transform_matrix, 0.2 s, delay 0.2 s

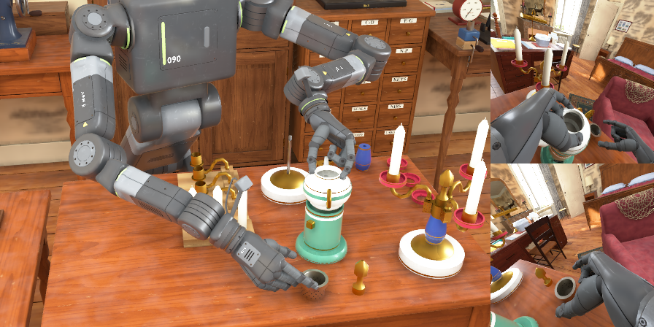R 666 -31 72, 11 81 -57, 99 -13 0, 56, tips 15 -2 125, 15 94 126, 6 44 75, -10 40 66, -21 39 59. L 556 98 201, 51 -60 -61, -77 -64 -1, 31, tips 13 -16 124, 16 -80 125, 6 -45 63, -10 -43 56, -22 -41 51. Camera 1418 -586 856, -75 42 -51, 49 87 1
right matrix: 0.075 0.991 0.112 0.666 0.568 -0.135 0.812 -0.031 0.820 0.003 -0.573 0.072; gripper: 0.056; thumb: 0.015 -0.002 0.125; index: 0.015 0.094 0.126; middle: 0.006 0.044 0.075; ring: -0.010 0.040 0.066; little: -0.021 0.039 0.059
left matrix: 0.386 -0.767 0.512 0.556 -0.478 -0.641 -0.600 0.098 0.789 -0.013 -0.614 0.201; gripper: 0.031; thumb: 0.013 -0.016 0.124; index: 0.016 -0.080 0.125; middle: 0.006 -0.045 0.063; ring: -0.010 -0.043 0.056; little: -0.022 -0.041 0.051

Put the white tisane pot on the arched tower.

right matrix: 0.074 0.991 0.113 0.672 0.568 -0.135 0.812 -0.013 0.820 0.004 -0.573 0.049; gripper: 0.047; thumb: 0.015 0.005 0.125; index: 0.015 0.088 0.126; middle: 0.006 0.044 0.074; ring: -0.010 0.040 0.065
left matrix: 0.386 -0.767 0.512 0.555 -0.478 -0.641 -0.600 0.099 0.789 -0.013 -0.614 0.179; gripper: 0.016; thumb: 0.018 -0.045 0.117; index: 0.018 -0.050 0.118
